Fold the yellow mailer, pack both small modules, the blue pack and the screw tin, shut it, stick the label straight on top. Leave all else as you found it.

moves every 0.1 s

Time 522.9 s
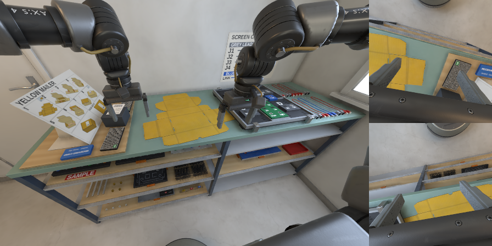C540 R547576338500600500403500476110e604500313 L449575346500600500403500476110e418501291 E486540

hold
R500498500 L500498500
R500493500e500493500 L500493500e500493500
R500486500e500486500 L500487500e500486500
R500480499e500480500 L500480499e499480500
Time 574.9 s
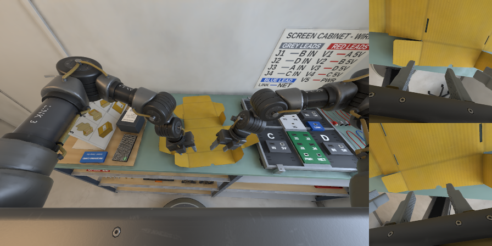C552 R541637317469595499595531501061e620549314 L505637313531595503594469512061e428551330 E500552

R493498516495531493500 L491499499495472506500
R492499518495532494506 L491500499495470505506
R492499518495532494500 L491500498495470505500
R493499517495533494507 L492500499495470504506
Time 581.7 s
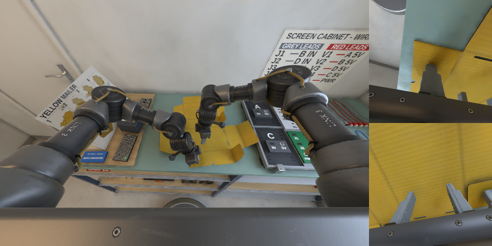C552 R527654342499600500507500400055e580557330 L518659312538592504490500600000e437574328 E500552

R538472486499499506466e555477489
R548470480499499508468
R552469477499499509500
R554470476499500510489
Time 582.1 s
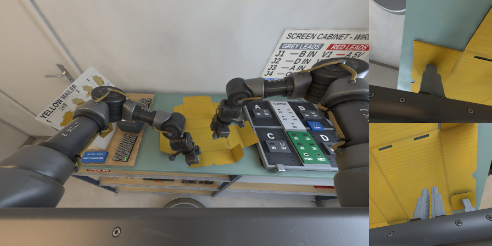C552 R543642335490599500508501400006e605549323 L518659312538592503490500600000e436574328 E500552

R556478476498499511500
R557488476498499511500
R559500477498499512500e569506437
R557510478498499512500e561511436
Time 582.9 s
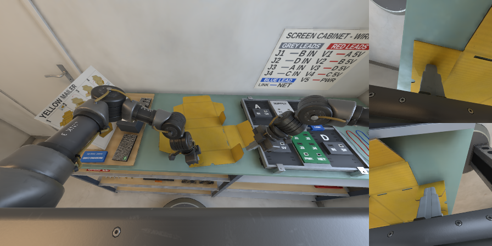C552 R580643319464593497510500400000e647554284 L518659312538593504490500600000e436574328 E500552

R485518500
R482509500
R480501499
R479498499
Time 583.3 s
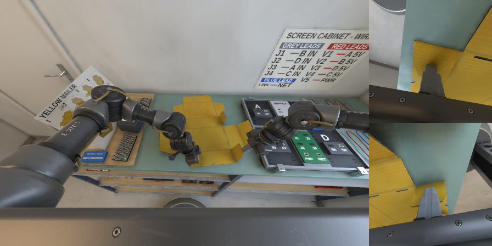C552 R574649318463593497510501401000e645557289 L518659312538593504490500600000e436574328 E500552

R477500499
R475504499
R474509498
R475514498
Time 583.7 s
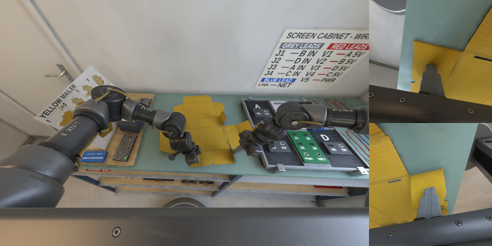C552 R564650317463593497510501401000e640559295 L518659312538593504490500600000e436574328 E500552

R478519499
R482522500
R489522500
R493519500e492510506
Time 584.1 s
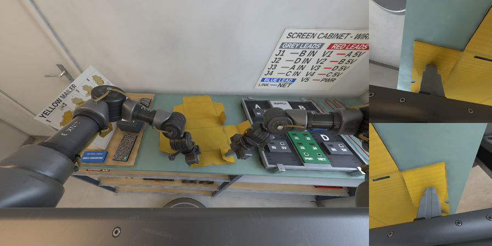C552 R556657316463593497510501401000e634565300 L518659312538593503490500600000e436574328 E500552

R497513501
hold
R499506501
hold
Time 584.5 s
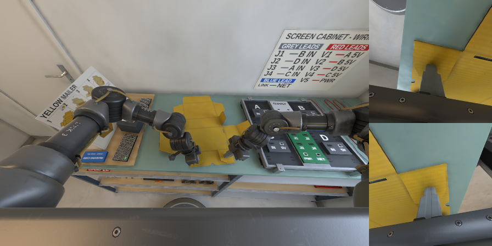C552 R556660316463593497510501401000e633566302 L518659313538593504490500600000e436574328 E500552

hold
R501499501 L499499501
R504492501 L497491501e498488503
R508482502 L492481501e494481504
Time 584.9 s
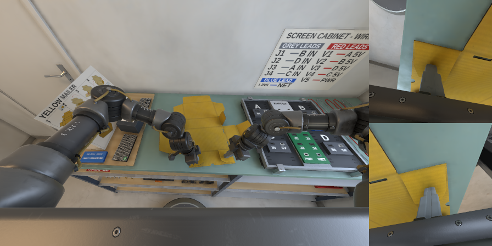C552 R556658315463593497510500401000e634565300 L518658312538593504490500600000e436573327 E500552

R512473501 L488473499
R516469500 L483470497
R516468502500500500518 L481469497500500500510
R507467510500500496500 L482470498500500502508
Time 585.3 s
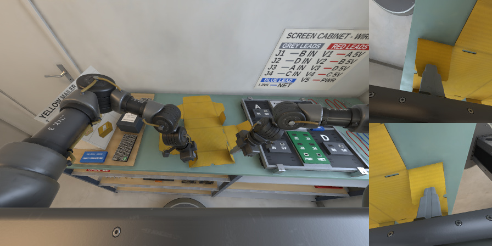C552 R562647316463593497510501400000e639558296 L512647312538593504490500600002e430563329 E500552

R495467520500500492540 L484472500499500503520
R482475529501500488540e461472541 L485479500499500505500e496485501
R475486534501500485540 L484488500499500508533e507476502
R471492537502500483540 L485494500499500509500
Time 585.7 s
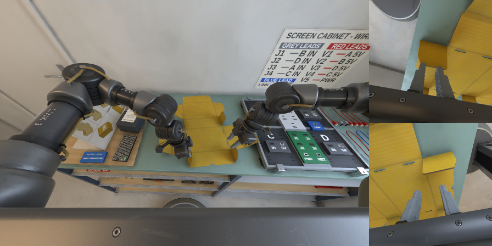C552 R557637326476597498510500400043e627548308 L505638311532595503490500599027e429555330 E500552

R472497537502500483540 L487496501499500509528
R471509535502500485540 L489498499499500509500
R470523533501500487527 L489499500499500510518
R473539524501500492500 L488499500499500510500
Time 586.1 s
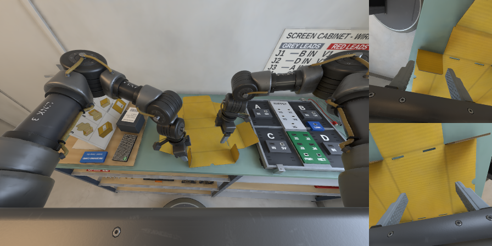C552 R545640340497600500510500400099e600546324 L501637311520598502490500599069e434548330 E500552

R478549515501500496500 L487498500499500510518
R486546508e475530507 L488498500499500509500
R489537505 L490498500499500509515
R492526503 L490498500499500508500
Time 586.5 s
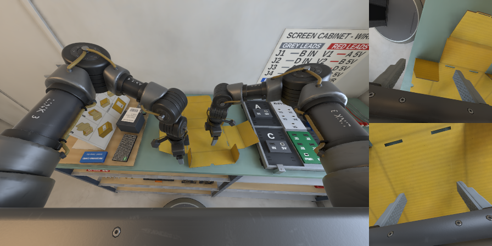C552 R538657345501600500510500400099e588557327 L496636311507600501490500599100e438544329 E500552

R494519502 L490498499500500507500
R497510501 L493499500500500505500
hold
R500501500
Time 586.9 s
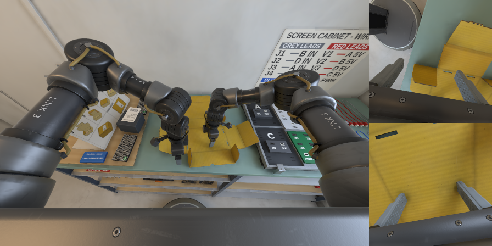C552 R537661345500600500510500400099e586560328 L493636311500600500490500599100e441542329 E500552

hold
hold
R500502500
R500505500
R499508500
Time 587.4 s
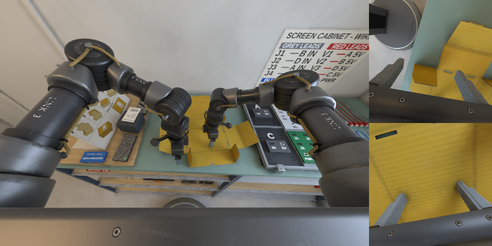C552 R537662346500600500510500400099e585561328 L493636311500600500490500599100e441542329 E500552

R496510499
R490511499
R484511498
R477512498
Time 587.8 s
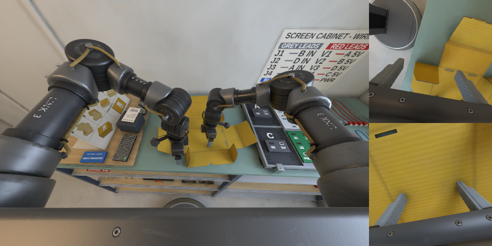C552 R534662346501600500510500400099e582561329 L493636312500600500490500599100e440542330 E500552

R474512498
R500501502500500500500
hold
hold
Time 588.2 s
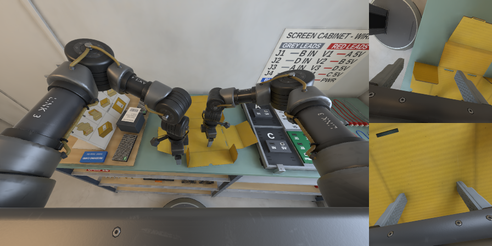C552 R534661346501600500510500401099e583561328 L493636311500600500490500599100e441542329 E500552

R499501500 L500500500
R500501500
R499501499
R497501499
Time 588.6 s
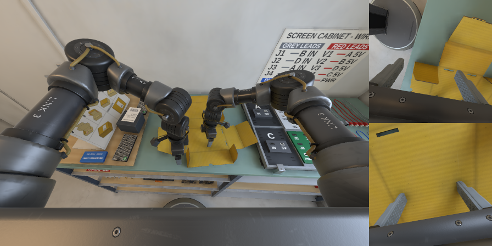C552 R534661346501600500510500401099e583561328 L493636311500600500490500599100e441542329 E500552

R495501499
R493501499
R492501500
R492501500
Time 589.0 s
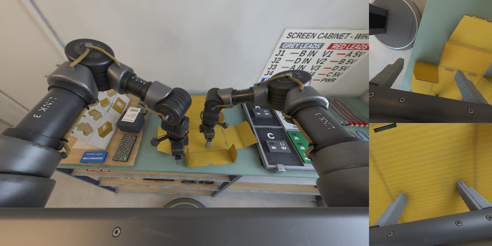C552 R532661345501600500510500400099e581561329 L493636311500600500490500599100e441542329 E500552

R493501500
R493501499
R493501500
R493501500
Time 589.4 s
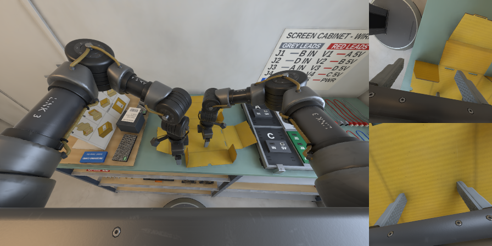C552 R529661345501600500510500400099e579562329 L493636311500600500490500599100e441542329 E500552

R493501500
R493501499
R493501499
R494501499
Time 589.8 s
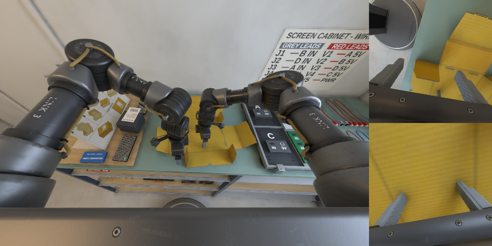C552 R527661345501600500510500400099e577562329 L493636311500600500490500599100e441542329 E500552

R494501500
R494501499
R493501499
R494501499
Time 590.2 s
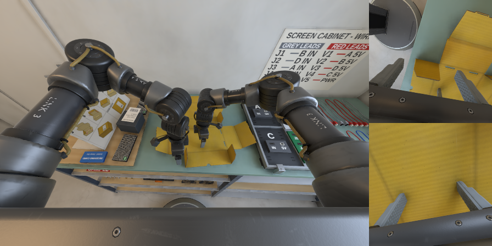C552 R524661345501600500510500400099e574562329 L493636311500600500490500599100e441542329 E500552

R495501500
R497501500
hold
hold
R498497501
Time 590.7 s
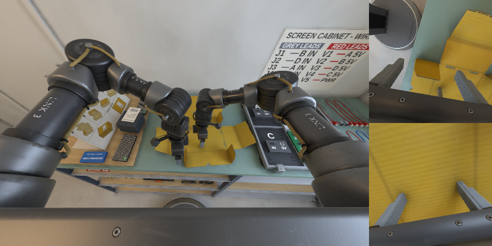C552 R523661345501600500510500400099e573563329 L493636311500600500490500599100e441542329 E500552

R494493503
R480493512500501500500
R465496519
R458498520500501501500
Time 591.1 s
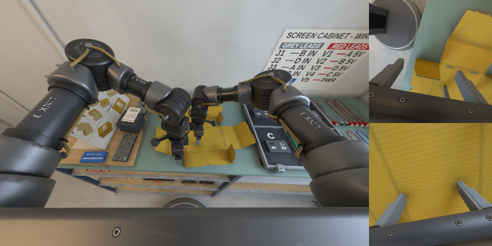C552 R516660349501600499509499400099e565562330 L493636311500600500490500599100e441542329 E500552

R461499517500501501500
R469500511
R476500504501501500500
R479500500
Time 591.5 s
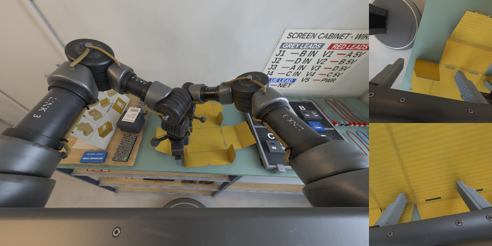C552 R503659353500600499508499400099e552563328 L493636311500600500490500599100e441542329 E500552

R481500499
R481500498
R481500498
R483500499
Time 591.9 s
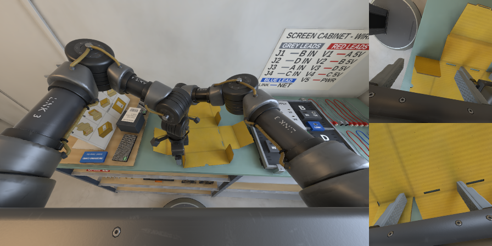C552 R495659352500600500508500400099e544564327 L493636311500600500490500599100e441542329 E500552

R486500499
R492500499 L500500500
R501500498 L500502500
R525499494e529494508 L502514502500501500500
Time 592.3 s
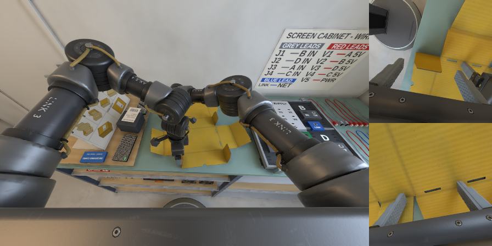C552 R492659352500600500508500400099e541564326 L493636311500600500490500599100e441542329 E500552

R548499489e554492512 L504526503500502500500
R561498486 L505530503500502500500
R559499485 L504526502
R547500488 L501521501
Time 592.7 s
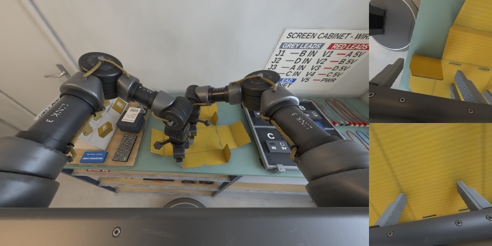C552 R512659347500600500508500400099e563562329 L494646312500600500492500600100e442551329 E500552

R533502490 L498516500
R520506493 L498512500
R513509495 L499510500
R507507498
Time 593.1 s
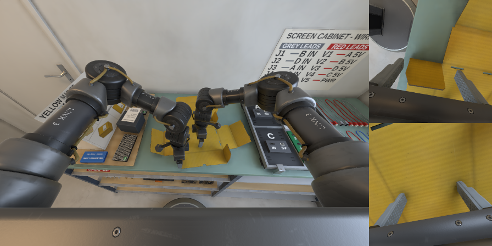C552 R522661344500600500508500400099e574563329 L494652312500600500492500600100e443556329 E500552

R503503499 L501502500
R501501500
hold
hold
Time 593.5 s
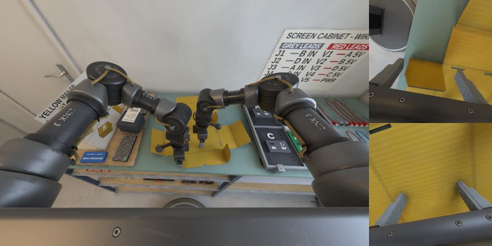C552 R523662344500600500508500400099e574564329 L494652312500600500492500600100e443556329 E500552

R500502500
R500505500 L500500500
R500506500
hold
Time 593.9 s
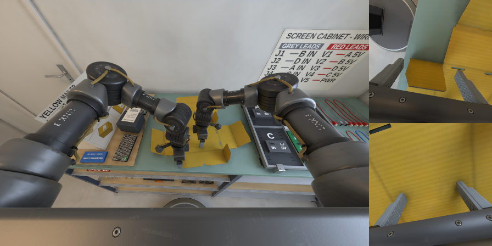C552 R523662345500600500508500400099e574564330 L494652313500600500492500600100e443556330 E500552

hold
R500507500 L505500502499498500500
R500508500 L509500502499497500500
R500510500 L508500503500497500500
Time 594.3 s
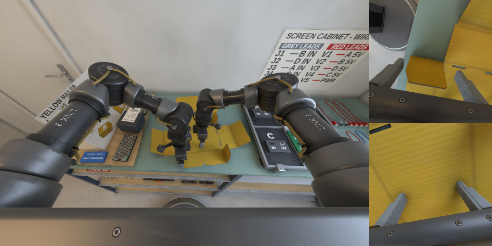C552 R523662345500600500508500400099e574564330 L496652313500600500489500599100e444556330 E500552

R500511500 L503500505
R500512500 L500499506
L499497508
L499493510
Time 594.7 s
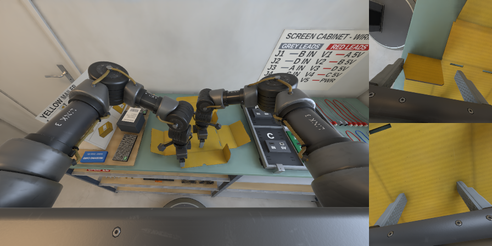C552 R523662345500600500508500400099e574564330 L497652315500600500488500599100e445556330 E500552

L499488513
L498485518
L497485523
L496486528
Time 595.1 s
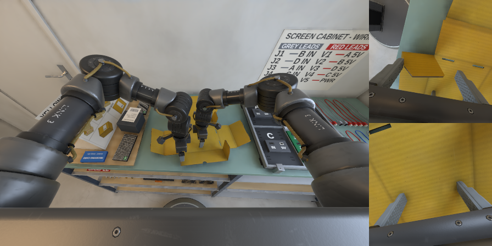C552 R523662345500600500508500400099e574564330 L496646320500600499489501599101e442552331 E500552

L497488532e495485500
R500513500 L496492533e496486500
L496496533
L496500532
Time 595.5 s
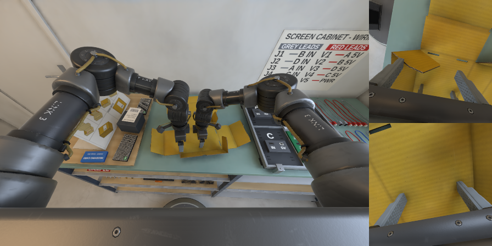C552 R523662346500600500508500400099e574565330 L495642331500600498489502599101e440547331 E500552

L496504531
L496507529
L497509526
L497510522
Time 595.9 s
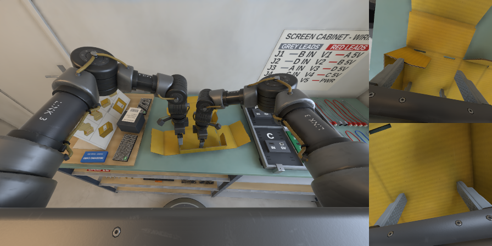C552 R523662345500600500508500400099e574564330 L494642339500600498489502599100e440547331 E500552

L498510517
L498508510
hold
L499505503
hold
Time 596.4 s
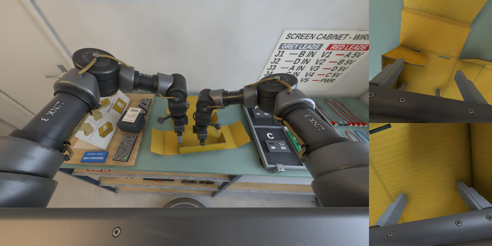C552 R523662345500600500508500400099e574564330 L494643343500600499488501599100e440548331 E500552

hold
R500489500500499500489
R500465500500498500477
R499443502e507457503
R499439497500498500465e504445501
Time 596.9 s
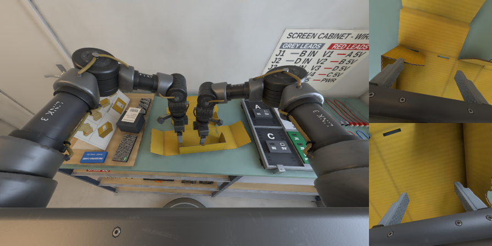C552 R523651344500600500509500400082e576556329 L493643342500600498488502599100e440547329 E500552

R501445484e505447498
R503458469500499500481e506454495
R505478455e510473496
R506498449499500500488e505492498
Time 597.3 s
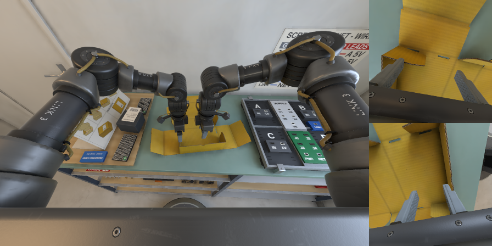C552 R524633334500600501511501401049e579537329 L494643343500600499488501599100e440547330 E500552

R505526462
R502547481499500500493
R500554495
R500548501500499500495
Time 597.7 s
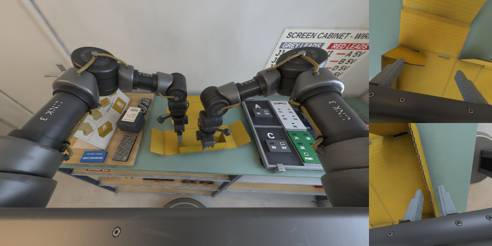C552 R525647324500600500511500401030e578549330 L494642343500600499488501599100e440547330 E500552

R500537501
R500528500500500500485
R499518500
R500512501500500500489
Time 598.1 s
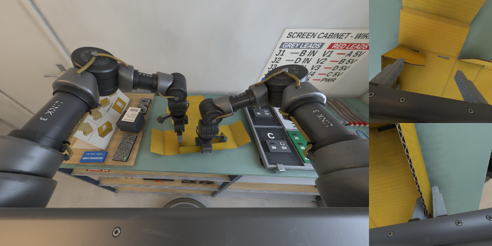C552 R525659324500600500511500401009e577559330 L493642343500600499488501599100e440547330 E500552

R500507501
hold
hold
R500507501
R500508501
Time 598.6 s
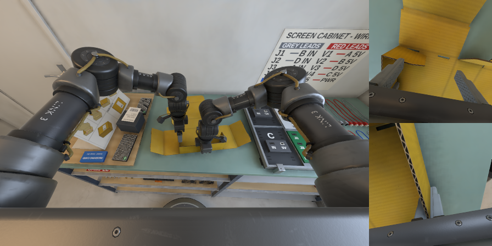C552 R525660324500600500511500401003e577559330 L494642343500600499488501599100e440547330 E500552

R500509501
hold
hold
R500510501 L497490504501500499480
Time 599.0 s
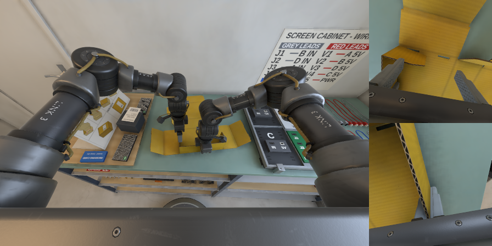C552 R525660325500600500511500401003e577559330 L493642343500600499488501599100e440547330 E500552

R500511501 L493477508501500497460
L481478524502500491460e461484499
L467490539502500485460
L457500551502500481460
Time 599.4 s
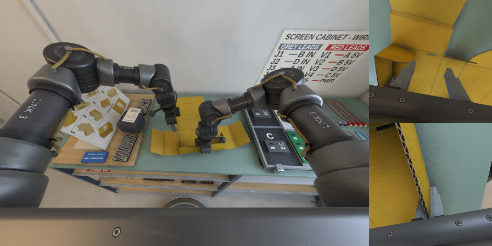C552 R525661325500600501511501401003e576561331 L485637353514599502488500599050e426544330 E500552

L457506552502500479460
R500512500 L469516546502500482460
L484527536502500486471
R500511501 L499534522501500492500
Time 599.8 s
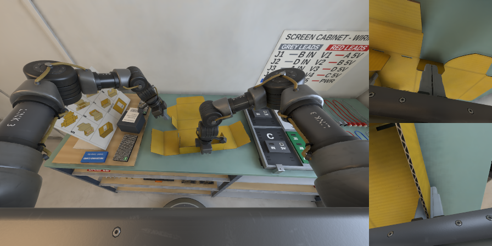C552 R525661325500600501511501401003e577560330 L474642368534594504489500599000e409553327 E500552

L509532511
L516520504
L520508503
L524500504
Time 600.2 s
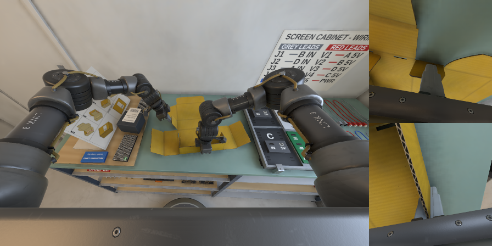C552 R525661325500600500511500401003e577560330 L479650370537593504489500599000e413560328 E500552

L527499505
L528501506e526498505
L528505505
L527510505
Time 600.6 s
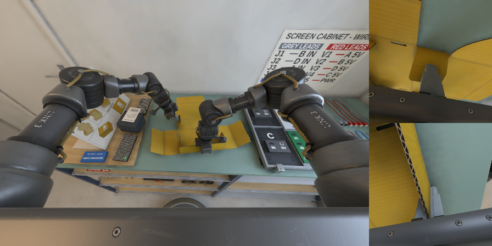C552 R525660325500600500511500401003e577560330 L491649372537593504489500599000e423559330 E500552

L525515504
L521520504
L517523504
L513523503
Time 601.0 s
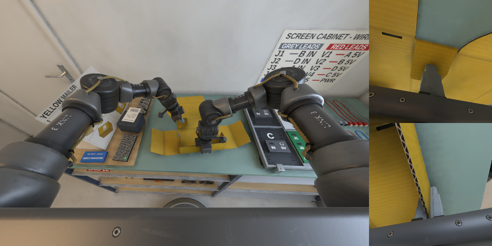C552 R525660325500600500511500401003e577560330 L499657373537593504489500599000e433565330 E500552

L508520503
L504513502
hold
L499501502
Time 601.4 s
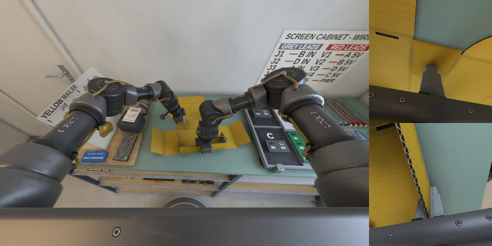C552 R525660325500600501511501401003e577560331 L501659373537593505488500599000e436568330 E500552

L497493502
R500512500 L492483501
L487474501
R500511500 L483471500
